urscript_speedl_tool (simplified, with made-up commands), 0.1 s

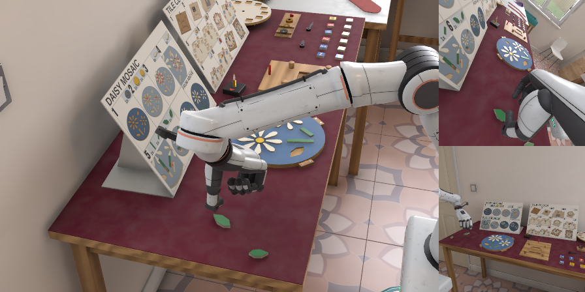R -8 914 984, -7 99 -8, 60 11 79, 21, tips 24 37 155, 24 97 157, 8 62 106, -14 57 93, -30 55 84. Base. Camera 969, -2 61 79, 100 3 0

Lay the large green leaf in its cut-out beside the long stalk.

speedl(in_tool([-0.006, -0.032, 0.020, 0.04, 0.04, 0.21]), a=5)
rq_move(215)
set_thumb([0.000, 0.000, 0.000])
set_index([0.000, 0.000, 0.000])
set_middle([0.000, 0.000, 0.000])
set_ring([0.000, 0.000, 0.000])
set_little([0.000, 0.000, 0.000])
set_base([0.000, 0.000, 0.00])
